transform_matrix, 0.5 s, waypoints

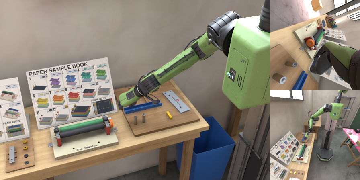R 341 -495 113, -4 -55 -84, 100 5 -8, 15, tips 15 26 124, 16 68 125, 6 44 74, -10 40 66. Base. Camera 651 631 1052, -25 -77 -58, -95 31 -1
matrix: -0.081 0.996 -0.041 0.341 0.836 0.046 -0.547 -0.495 -0.543 -0.078 -0.836 0.113; gripper: 0.015; thumb: 0.015 0.026 0.124; index: 0.016 0.068 0.125; middle: 0.006 0.044 0.074; ring: -0.010 0.040 0.066
base: 0.000 0.000 0.000

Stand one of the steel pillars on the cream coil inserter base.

matrix: 0.405 0.914 -0.015 0.312 0.898 -0.401 -0.180 -0.471 -0.171 0.059 -0.984 0.114; index: 0.015 0.069 0.125; middle: 0.006 0.043 0.074; ring: -0.010 0.040 0.065
